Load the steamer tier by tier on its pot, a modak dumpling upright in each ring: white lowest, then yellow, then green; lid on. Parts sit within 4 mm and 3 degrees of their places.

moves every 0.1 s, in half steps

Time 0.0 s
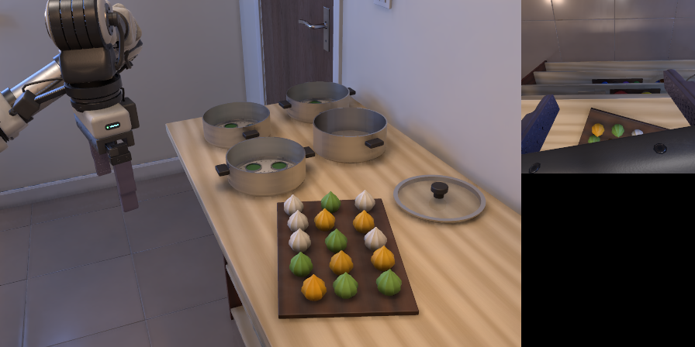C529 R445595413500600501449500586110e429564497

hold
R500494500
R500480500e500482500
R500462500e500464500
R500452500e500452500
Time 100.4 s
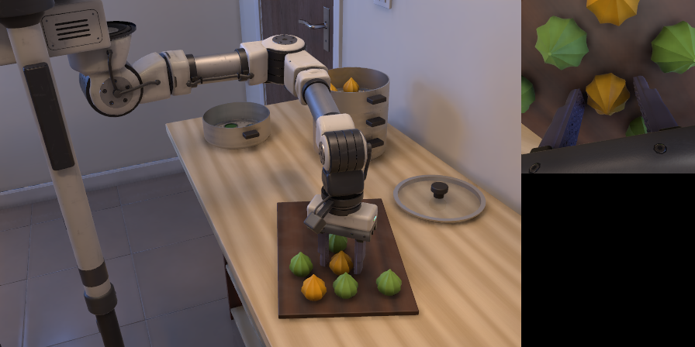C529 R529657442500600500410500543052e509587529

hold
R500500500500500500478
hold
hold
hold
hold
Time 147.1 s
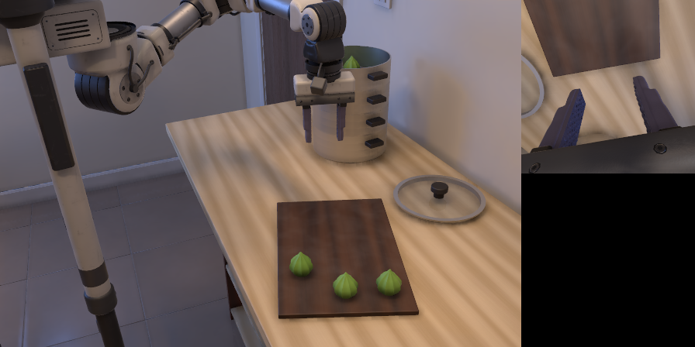C529 R525620491500600500400500497052e477557567

R470552398498494501500
R470552396500494500500
R470552398500494500500
R468554399500494500500
R470552398498494501500
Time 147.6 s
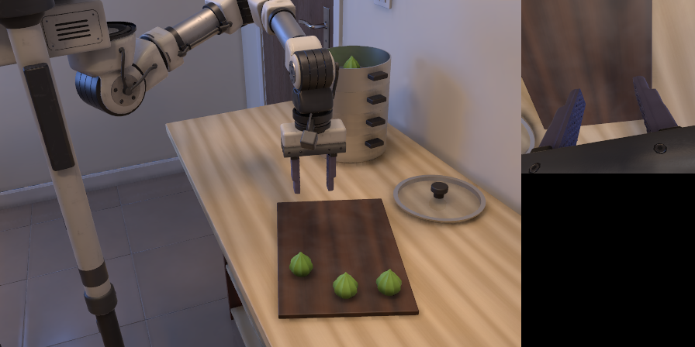C529 R518633465500600501400500492052e494559551

R470552396498494501500
R471550400499492498500
R474542418499494498500
R482530439
R491516469498498501500
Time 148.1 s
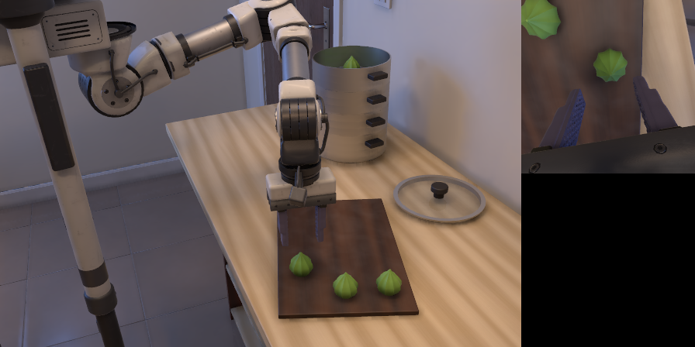C529 R511644443500600500401500487052e506564531

R497506488
hold
hold
R500522500
R498542501
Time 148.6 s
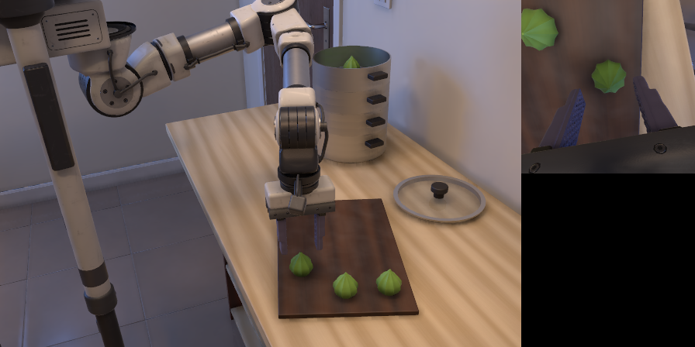C529 R511648442500600500401500486052e507565530

R498554501
R500548500
R501536502
R501524502
R500512500
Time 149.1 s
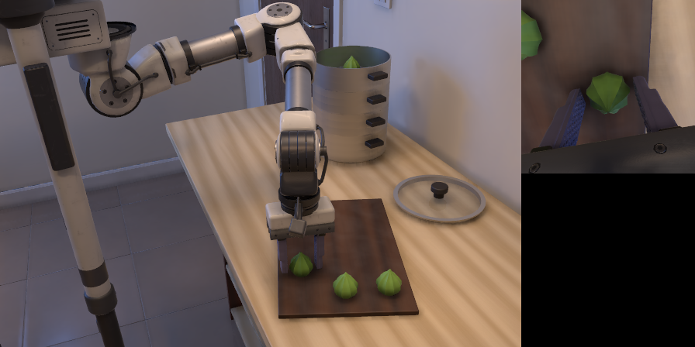C529 R511657442500600500401500486052e508571528

hold
hold
R500500500500500500478
hold
hold
hold
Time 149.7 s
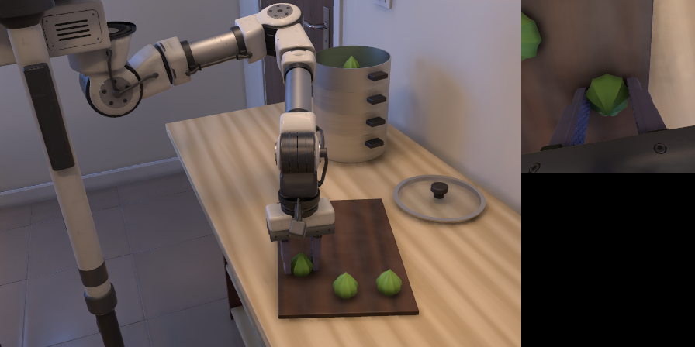C529 R511657442500600500401500486038e509571528

hold
hold
hold
hold
R501474502
R502448508
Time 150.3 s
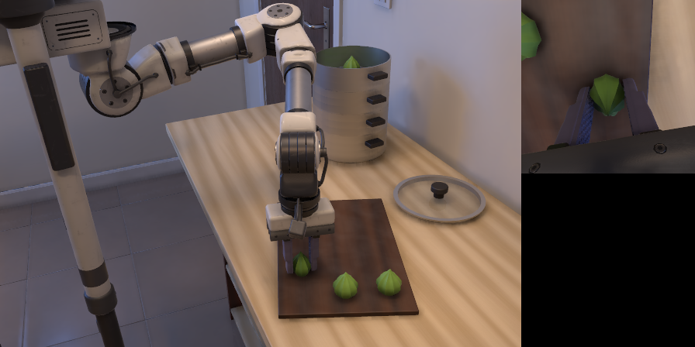C529 R511656442500600500401500486032e508570528

R513428532500496500500
R524424560500494500500
R533428584500492500500
R536436596500492500500
R540442601502492499500
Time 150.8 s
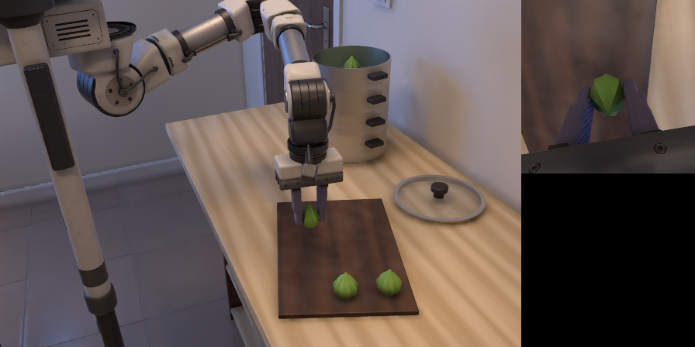C529 R517638457500600499402500482032e499561544

R540442601502492499500
R540442601500492500500
R540442601501492502500
R542444602501492502500
R542442600502494499500
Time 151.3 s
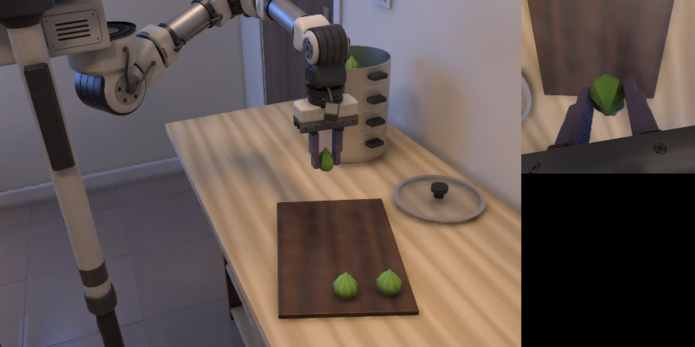C529 R527624482500600500403500475032e483555561

R540442601502492499500
R540442601500492500500
R540444603500492500500
R540444603500492500500
R540442601502492499500
